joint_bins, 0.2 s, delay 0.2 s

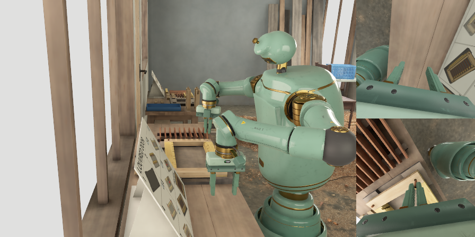R joints 81 58 -67 140 130 -126 53, 362 -219 91, 0 0 -100, -94 33 0, 7. L joints 93 81 -83 127 122 -108 -10, 399 362 84, 0 0 -100, 100 1 0, 56. Torso joints 230. Base. Camera 598 1220 553, -6 -96 -27, -100 6 2

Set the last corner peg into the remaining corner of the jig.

123 128 128 127 123 130 125 0 128 128 128 128 128 128 128 129 128 128 128 128
